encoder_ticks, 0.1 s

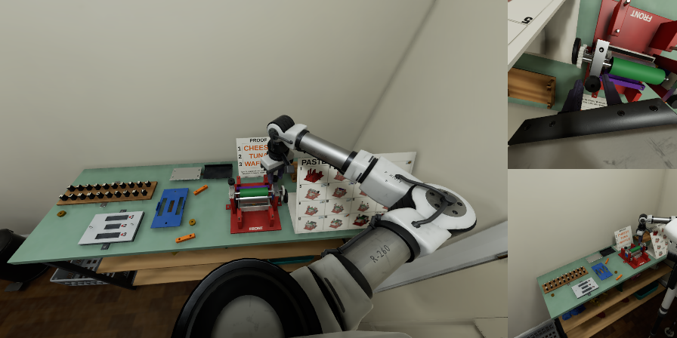R joints 73 94 -88 115 -86 90 -165, 666 -123 149, 0 -2 -100, -45 89 -1, 35. Torso joints 664. Base. Camera 249 -6 655, 68 -5 -73, -8 -100 0
2883,3119,1042,3361,1069,3077,172,35,664,0,0,2048

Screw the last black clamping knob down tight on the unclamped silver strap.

2883,3120,1042,3361,1069,3077,177,17,664,0,0,2048
